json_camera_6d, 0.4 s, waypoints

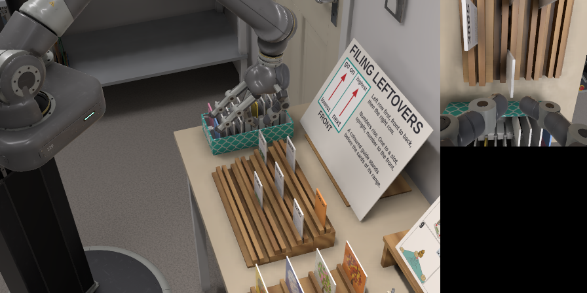R 107 -72 1560, -7 76 64, -96 12 -25, 12, tips 0 -19 175, 30 122 160, 0 16 178, -30 122 159. Base. Camera 1946, -5 -74 -67
{"arm": {"position": [0.107, -0.072, 1.560], "rotation": [0.271, 0.634, -0.725, -0.960, 0.121, -0.253], "gripper": 0.012, "thumb": [0.000, -0.019, 0.175], "index": [0.030, 0.122, 0.160], "middle": [0.000, 0.016, 0.178], "ring": [-0.030, 0.122, 0.159]}, "base": [0.000, 0.000, 0.000]}

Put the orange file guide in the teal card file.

{"arm": {"position": [0.171, 0.001, 1.448], "rotation": [0.270, 0.629, -0.729, -0.961, 0.128, -0.246], "gripper": 0.012, "thumb": [0.000, -0.018, 0.175], "index": [0.030, 0.124, 0.157], "middle": [0.000, 0.017, 0.178], "ring": [-0.030, 0.125, 0.157]}, "base": [0.000, 0.000, 0.000]}
